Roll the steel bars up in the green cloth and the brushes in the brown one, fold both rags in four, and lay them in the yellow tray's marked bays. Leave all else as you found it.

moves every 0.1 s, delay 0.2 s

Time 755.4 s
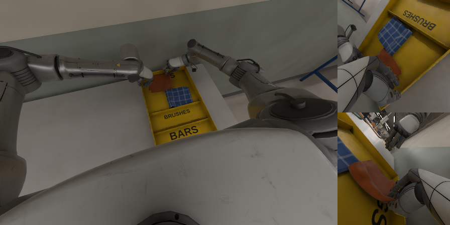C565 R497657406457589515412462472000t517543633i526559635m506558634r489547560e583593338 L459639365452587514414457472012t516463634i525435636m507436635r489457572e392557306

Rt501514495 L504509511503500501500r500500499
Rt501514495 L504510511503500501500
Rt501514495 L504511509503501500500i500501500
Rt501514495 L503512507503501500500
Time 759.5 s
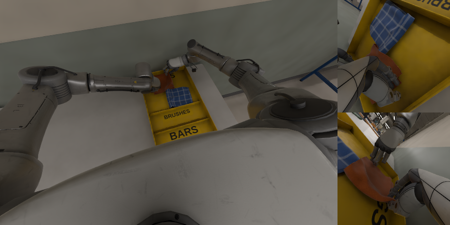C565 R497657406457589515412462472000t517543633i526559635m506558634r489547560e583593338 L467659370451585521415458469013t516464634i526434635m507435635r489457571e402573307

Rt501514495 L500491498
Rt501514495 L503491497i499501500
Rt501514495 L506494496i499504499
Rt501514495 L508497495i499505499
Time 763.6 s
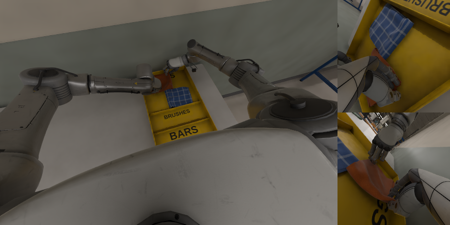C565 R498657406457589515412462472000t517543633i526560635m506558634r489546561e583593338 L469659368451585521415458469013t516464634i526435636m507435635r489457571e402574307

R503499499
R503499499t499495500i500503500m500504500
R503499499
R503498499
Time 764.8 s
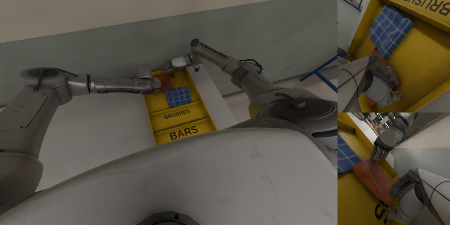C565 R502657407457589515412462472032t515527634i526574635m507575635r489544571e585593337 L468659368451585521415458469013t516464634i526435635m507435635r489457571e402574307

R503497499 L498498499
R507495499e502495502 L498495498
R511492499 L498490498
R513488498 L499484497e497486503
R514484496 L499479495i499503499e496485503
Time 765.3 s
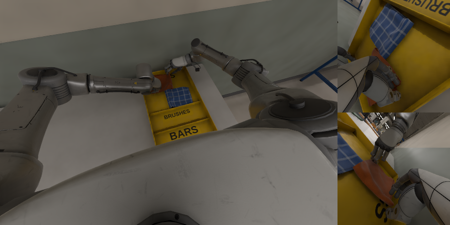C565 R504656407457589515412462472032t515527634i526574635m507575635r489544571e587591337 L468658367451585521415458469015t516464634i526431636m507435635r489457571e401573307

R513482495 L499478494i499504499e495486502
R512481493499501499500 L497478492499499499500
R511482491499502498500 L495479489499498498500
R510484489499504498500 L493481486499496496500i500501500
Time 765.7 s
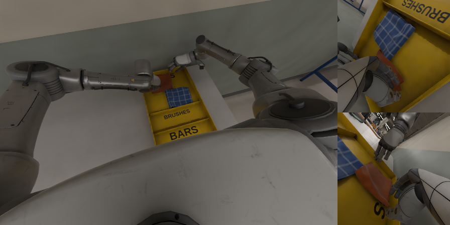C565 R509650406457589516412463472032t515527634i526574635m507575635r489544571e595588335 L468649366451585521415458469013t516464634i526434636m507435635r489457571e398566307

R510485486498506497500 L492484484498495495500
R510486484497506497500 L491485482497495494500
R510487483498506496500e521482493 L491485481498495494500
R509488483498506496500e520480493 L490487480498494494500
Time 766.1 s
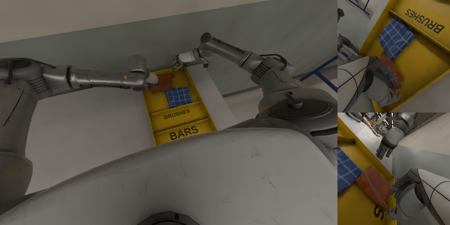C565 R514643401462591516408466479032t515527634i526574635m507575635r489544571e605582332 L465642360455588517414463465013t516464634i526435636m507435635r489457571e390563304

R509486483498507496500e519478494 L490487481497494494500
R509487483497507497500 L490487481497494494500
R509487483497506497500 L490486481497494494500
R510488483498506496500 L490486481498494494500
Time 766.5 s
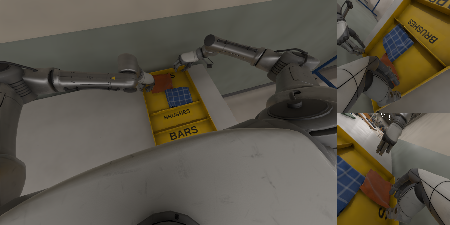C565 R519639395469594517405471489032t515527634i526574635m507575635r489544571e615572329 L462637352462592510414469459013t516464634i526435636m507435635r489457571e382562298

R509487483498507496500 L490487481498494494500
R508488484498506496500 L491488482498494494500
R507489485498505497500 L491488483497495495500
R506491489498504498500 L493491487498496496500
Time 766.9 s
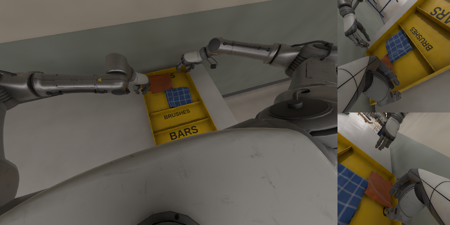C564 R523634388476596516403476500032t515527634i526574635m507575635r489544571e621563325 L458632344470595505416476452013t516464634i526435636m507435635r489457571e373561291

R504493492499503498500 L496494491499498497500
R502497495 L498497495
hold
hold
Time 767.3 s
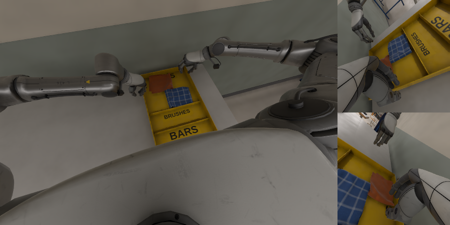C564 R526631384480597515402479505032t515527634i526574635m507575635r489544571e624559324 L456628340475597502417479449013t516464634i526435636m507435635r489457571e370560287

hold
hold
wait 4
R496499498500501500500t501503500i500498500m500497500 L496499496500497499500
R492499497499502499500t500502500i499500500m500499500 L491498492500495498500
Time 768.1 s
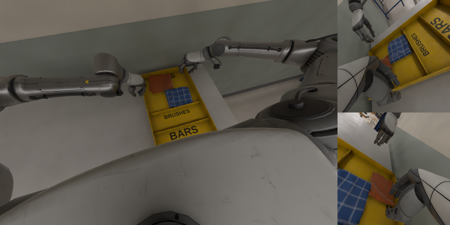C564 R526631384480597515402479505032t515527634i526574635m507575635r489544571e624559324 L456628340475597501417479449013t516464634i526435636m507435635r489457571e370560287

R487500496499502499500t501508498i499497499m500497499r500500499 L485497488500493497500
R483500495499503498500t500502500i500498500m500498500r500499500 L480496485500490496500
R481501494498503498500t500502500i500499500m500499500 L478497482499488496500
R480500494498503498500t500506499i500498500m500497499r500500498 L477497481499487496500
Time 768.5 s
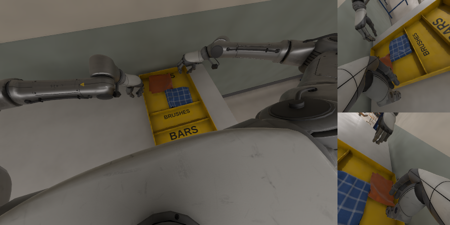C564 R523631383482597514402480508025t515531633i525572635m507573635r489544571e622560325 L452628337478598499420482442013t516464634i526435636m507435635r489457571e364561280

R480501494498504498500t500499501i500500501m500499501r500501500e488508510 L476496481500487496500
R480501494499504497500t500501500i500499500m500499500 L476496481500487495500
R480501494499504497500t500506498i500496499m500496499r500500499 L476497481500488495500
R479501494498503498500t500498500i500499500m499500500r500500501 L476497481500488496500e484495467
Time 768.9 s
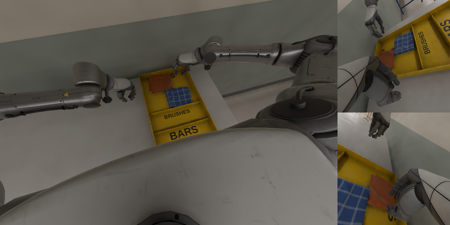C564 R515632382486598512402484514021t516533634i525571635m507570635r489544570e617563329 L443626329485599495432486428013t516464634i526435636m507435635r489457571e356562267

R480502494498503498500m500501501 L477497481499487496500
R479503494498503498500 L478496482499487496500
R476505493498504498500 L480497484500488496500
R474507493499504498500 L481499486501489497500
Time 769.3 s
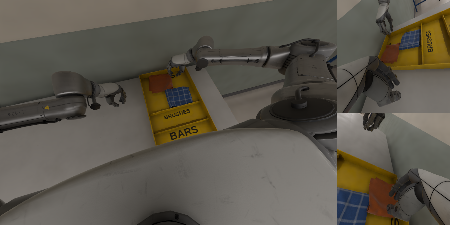C564 R507633380490599509402488519022t516532634i525570635m507570635r489544571e612569333 L434625322493599493445490417013t516464634i526435636m507435635r489457571e350560252

R475508492499503499500 L484500488501490498500e494488481
R477508492499502499500 L488500491502491499500e496464497
R477509492498502499500e488510505 L489499491502491499500e498444507
R474511492498503499500e476519507 L487499490501490499500e500444506
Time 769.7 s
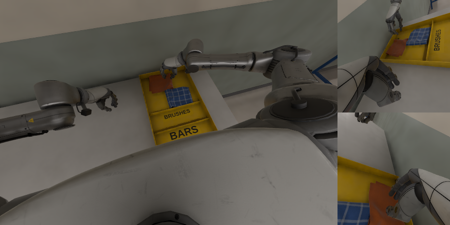C564 R496636377493599507403491524023t515531634i525570635m507570636r489544571e604577336 L427625317498600494459493409013t516464634i526435636m507435635r489457571e347553244

R471511491498503499500 L484498488501489498500e502456499
R469512489498503498500 L484499487501489498500e502467496
R470511489499503498500 L484499487502489498500e502475494
R471512490499503499500 L485500488501489499500e501479495
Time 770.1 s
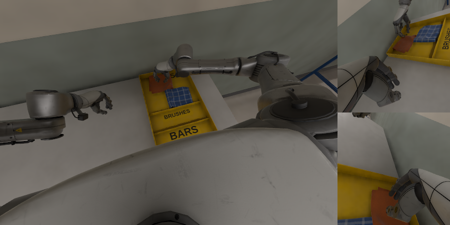C564 R485641373495600504404494528023t515531634i525570635m507570636r489544571e593585338 L420624313500600496473497404013t516464634i526435636m507435635r489457571e347534243

R474513491498503499500 L486500489501489499500e502482497
R480516493 L486500491501488499500e503483499
R486519495500502500500 L487500492501488499500e504484502
R493521497500501500500 L488499493500488500500e505484506
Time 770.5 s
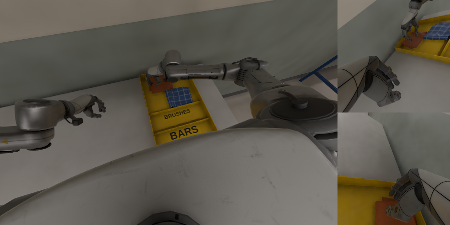C564 R473647370497600501405497532023t515531634i525570635m507570636r489544571e583593339 L414625308503600499489500401013t516464634i526435636m507435635r489457571e348526241

R497519498 L491498495499489501500e505484510
R500514499 L494499497499492501500e504486511
R501509499 L496500498500495500500e504491509
L498500498500497500500
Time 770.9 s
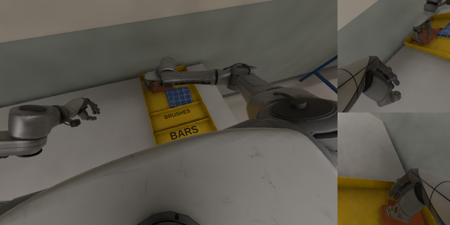C564 R470655369498600501406498533023t515531634i525570635m507570636r489544571e580597337 L409624306504600500505500400013t516464634i526435636m507435635r489457571e350520243

R501501499
L501499499
hold
hold
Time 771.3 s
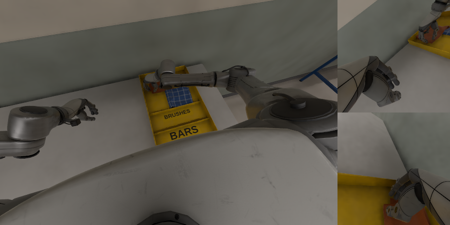C564 R470657369498600501406497533023t515531634i525570635m507570636r489544571e580598337 L408625306504600500509500400013t516464634i526435636m507435635r489457571e350519244

hold
R502500500 L503499500
R503500500 L504500500
hold
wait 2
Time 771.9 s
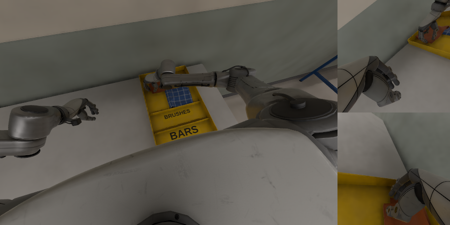C564 R471658369498600501406498533023t515531634i525570635m507570636r489544571e580598337 L409625306504600500509500400013t516464634i526435636m507435635r489457571e350519245

R501500499
R501501499
R500503499
R500505500
R500506500
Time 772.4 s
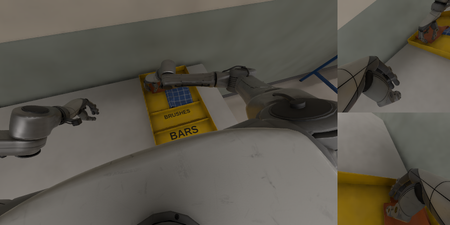C564 R471658369498600501406497533023t515531634i525570635m507570636r489544571e580598337 L409625306504600500509500400013t516464634i526435636m507435635r489457571e350519245

R500505499
R500504499
R501502499
R501501499
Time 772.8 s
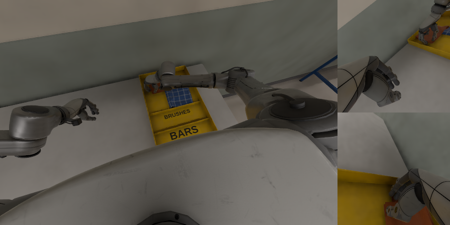C564 R470661369498600501406498533023t515531634i525570635m507570636r489544571e579600336 L409625306504600500509500400013t516464634i526435636m507435635r489457571e350519245

hold
Rt500499501
hold
Rt500501501i500498500m500498500
Rt501504500i500495500m500495500
Rt501505500m500495500
Rt501505499i500499499m500498499
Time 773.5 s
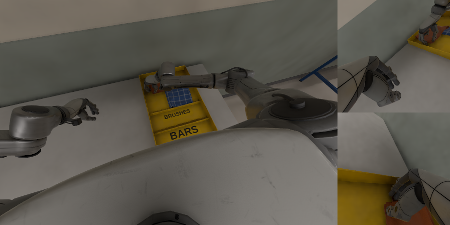C564 R470661369498600501406498533022t515531635i525569635m507569636r489544571e579600336 L409625306504600500509500400013t516464634i526435636m507435635r489457571e350519245

Rt501509498i500497499m500497498r500500497
Rt501508498m500497499
Rt500506499r500500497
Rt500503499r500500497
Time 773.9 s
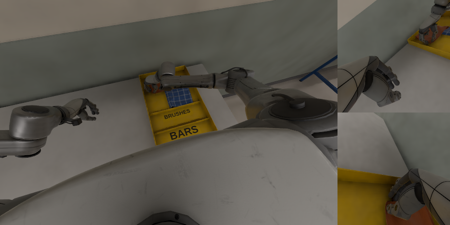C564 R470661369498600501406498533011t517538633i525565635m507565634r489544570e579600336 L409625306504600500509500400013t516464634i526435636m507435635r489457571e350519245

Rt500502500i500499500r500500497
Rm500498500r500500497
Ri500499500r500500497
Rr500501497
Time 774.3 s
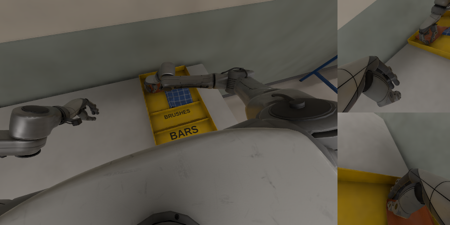C564 R470661369498600501406498533005t517542633i525563635m507563634r489544566e579600336 L409625306504600500509500400013t516464634i526435636m507435635r489457571e350519245

Rt499499500
Rr500501500
Rt499498500m500501500r500500502
Rt499498501i500501501r500499503
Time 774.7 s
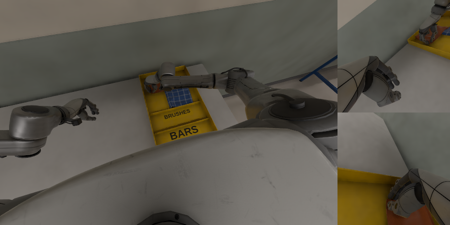C564 R470661369498600501406497533004t517542633i525562635m507562634r489545563e579600336 L409625306504600500509500400013t516464634i526435636m507435635r489457571e350519245

Rr500499503
R501500500500500501500t499498501r500499503
R501500499501500504500t499496501i500502500m500502501r500500503
R500499498503500508500t499493501i500504500m500505501r500500503
R500499498503500509500t498491501i500506500m500506501r500500504
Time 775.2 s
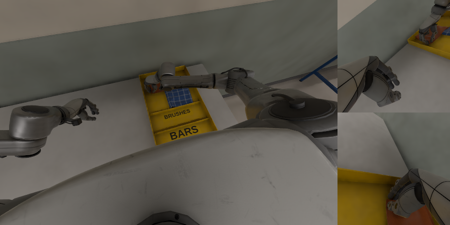C564 R470661369497600501406496533006t517541633i525564635m507563634r489544567e580600335 L409625306504600500509500400013t516464634i526435636m507435635r489457571e351519245

R500499499503500507500t499492500m500505500
R499500500502500505500t499493500
R498500501t499493501
R498500501
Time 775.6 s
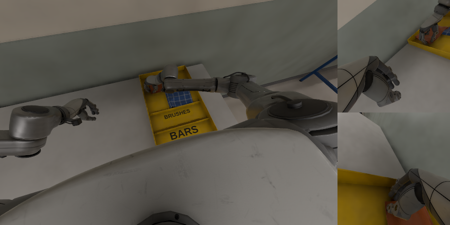C564 R469660369486599505406485532018t516535634i525569635m507569635r489544571e582604331 L409625306504600500509500400013t516464634i526435636m507435635r489457571e350519245

R498500501t499496501
R499499500
R500498500
hold
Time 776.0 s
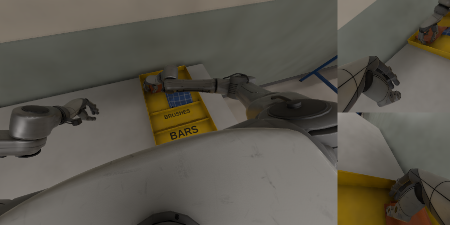C564 R468660370485599505407484532024t515530634i525570635m507570635r489544572e582604332 L409625306504600500509500400013t516464634i526435636m507435635r489457571e350519245

Rt500499500
R501498499t500501500
hold
Rt500502500
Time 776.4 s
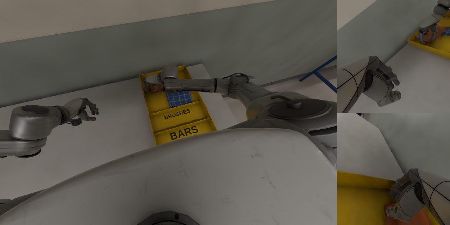C564 R468660370485599505407484532025t515529634i525570635m507570635r489544572e582604332 L409625306504600500509500400013t516464634i526435636m507435635r489457571e350519245

Rt500502500
hold
R500494499 L501499499
R501488499
R502480499500501500500
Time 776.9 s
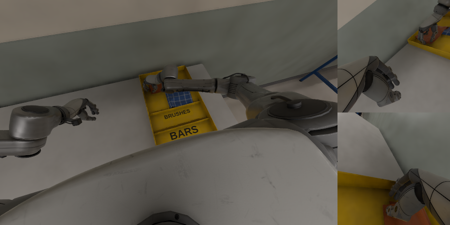C564 R468659370485599505407484532022t515531634i525570635m507570635r489544572e582604332 L409625306504600500509500400013t516464634i526435636m507435635r489457571e350519245

R503475498
R508473496499502499500
R513474493499504499500
R518476490499506499500
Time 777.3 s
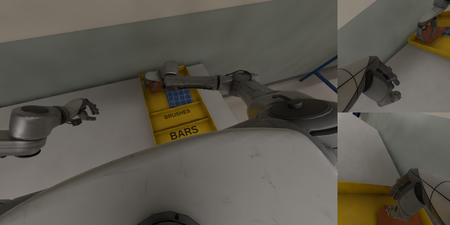C564 R469650369485599505407485534022t515531634i525570635m507570635r489544572e584600334 L409625306504600500509500400013t516464634i526435636m507435635r489457571e350519244

R521479488499507498500
R524480487499508498500
R524480486499508498500
R525481486499508498500
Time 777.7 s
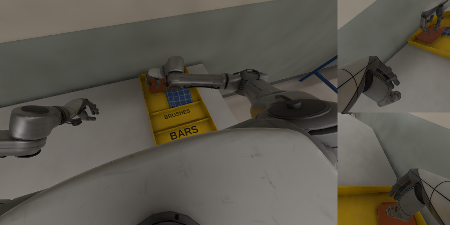C564 R477640365488599505411487543022t515531634i525570635m507570635r489544572e592598331 L409625306504600500509500400013t516464634i526435636m507435635r489457571e350519245

R525481487499508497500
R525482487498508497500
R526482489498508498500
R528486490498508498500
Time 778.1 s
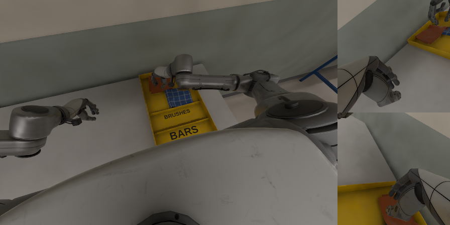C564 R488632359491599505416490554022t515531634i525570635m507570635r489544572e600596328 L409625306504600500509500400013t516464634i526435636m507435635r489457571e350519245

R530488491498508498500
R531490492497508498500
R532491493497508498500
R532492494497508498500e524482490
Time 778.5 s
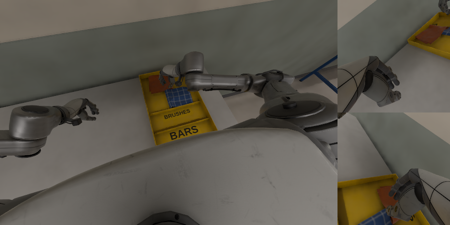C564 R500627356494600503423493563022t515531634i525570635m507570635r489544572e609592324 L409625306504600500509500400013t516464634i526435636m507435635r489457571e350519245

R532491494497508498500
R530492494497508498500
R524491495498507499500e515494488
R506489497502502500500e487545480
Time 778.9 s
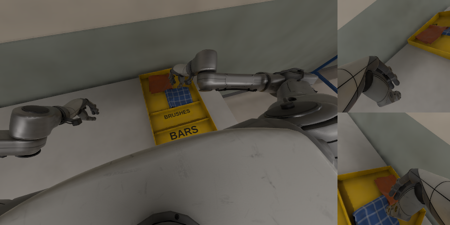C564 R513624353496600500431498572022t515531634i525570635m507570635r489544572e619585319 L409625306504600500509500400013t516464634i526435636m507435635r489457571e350519245

R500490500502501500500e456594466
R513500498498504499500e438608448
R519506496496504498500e449574456
Re474530480
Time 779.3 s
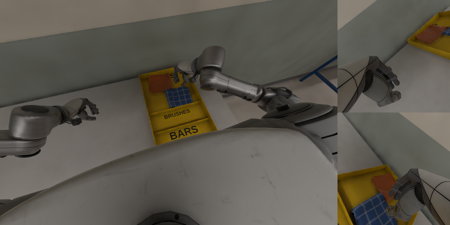C564 R517620353495600500434497575022t515531634i525570635m507570635r489544572e607613304 L409624306504600500509500400013t516464634i526435636m507435635r489457571e350519244

hold
hold
hold
hold
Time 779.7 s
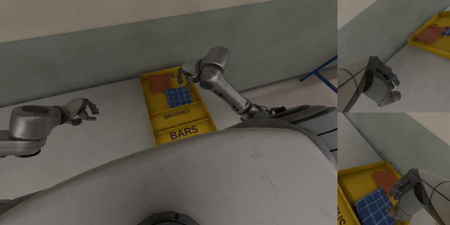C564 R520622352497600498435500576022t515531634i525570635m507570635r489544572e601621299 L409625306504600500509500400013t516464634i526435636m507435635r489457571e350519245

R500499498
hold
R500499499
hold
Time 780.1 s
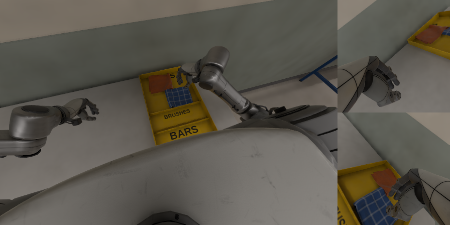C564 R520622352497600498435500576022t515531634i525570635m507570635r489544572e601621299 L409625306504600500509500400013t516464634i526435636m507435635r489457571e350519245

hold
hold
B499501500
B496506500
B492512500
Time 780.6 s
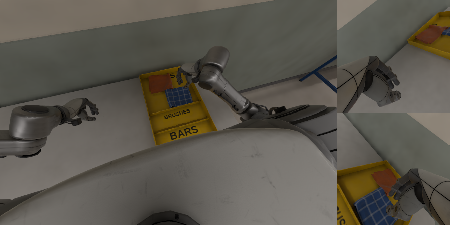C564 R519622352497600498435500576022t515531634i525570635m507570635r489544572e601621299 L409625306504600500509500400013t516464634i526435636m507435635r489457571e350519245

B487519500
B483525500
B479531500
B475536500
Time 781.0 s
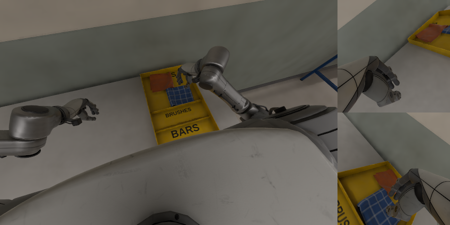C565 R519622352497600497435500576022t515531634i525570635m507570635r489544572e599621297 L409625306503600500509500400013t516464634i526435636m507435635r489457571e348519242

B471541500
B469546500
B466550500
B463553500
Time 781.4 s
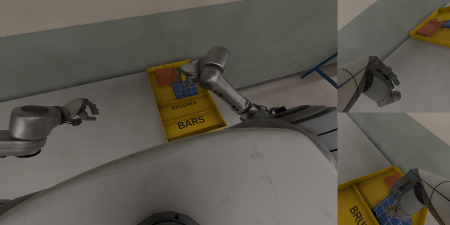C564 R519622352497600497435500576022t515531634i525570635m507570635r489544572e599621296 L409625306504600500509500400013t516464634i526435636m507435635r489457571e348519242

B461557500
B459559500
B458560500
B458561500
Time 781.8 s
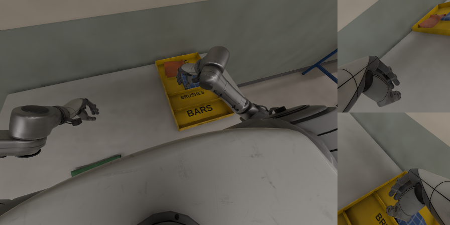C564 R519622352497600498435500576022t515531634i525570635m507570635r489544572e599621296 L409625306504600500509500400013t516464634i526435636m507435635r489457571e348519242

B459561500
B458561500
B459559500
B460558500
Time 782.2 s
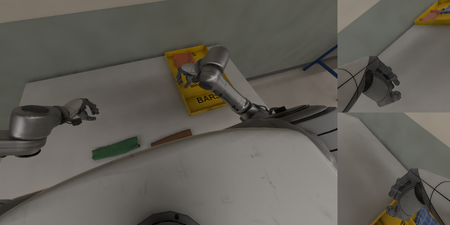C564 R519622352497600498435500576022t515531634i525570635m507570635r489544572e599621296 L409625306504600500509500400013t516464634i526435636m507435635r489457571e348519242

B462555500
B465551500
B468547500
B471543500
